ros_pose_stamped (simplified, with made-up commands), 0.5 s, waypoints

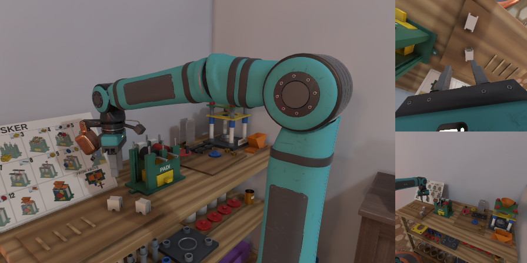R 573 50 132, 0 -1 -100, -71 70 0, 45. Base. Camera -149 453 464, 66 -70 -26, -73 -69 0
pose: {position: {x: 0.5727, y: 0.0502, z: 0.1317}, orientation: {x: 0.386, y: -0.922, z: 0.004, w: 0.003}}
gripper: {position: 0.0452}
base: {forward: 0.0000, left: 0.0000, turn_left: 0.000}

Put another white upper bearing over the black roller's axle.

pose: {position: {x: 0.5591, y: 0.0738, z: 0.0796}, orientation: {x: 0.309, y: -0.951, z: 0.000, w: 0.003}}
base: {forward: 0.0001, left: -0.0002, turn_left: 0.000}
